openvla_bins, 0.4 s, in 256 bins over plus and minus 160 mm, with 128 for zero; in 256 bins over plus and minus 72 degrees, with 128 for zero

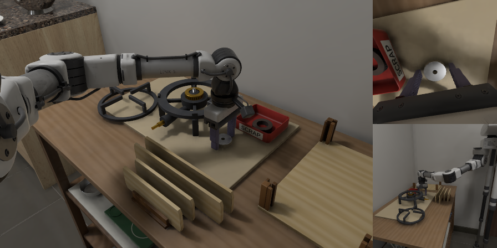R 103 40 858, 5 81 59, -67 46 -58, 64. Base. Camera 1329, -5 -81 -59

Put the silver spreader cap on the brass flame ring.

128 128 128 128 128 128 83 128 128 128
